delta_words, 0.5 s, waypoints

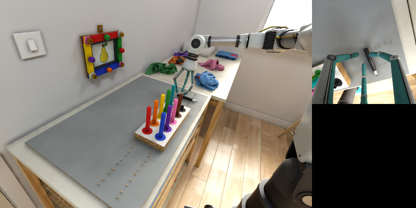R 200 472 865, -11 99 -5, 99 12 12, 38, tips 0 -25 200, 22 13 200, -22 13 200. Base. Camera 529, 5 56 83, 100 -9 0

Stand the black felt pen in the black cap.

R right 6 down 13 away 4 tipaway 3 cw 7 tipright 6 open 1t500500500i500500500m500500500 B500500500
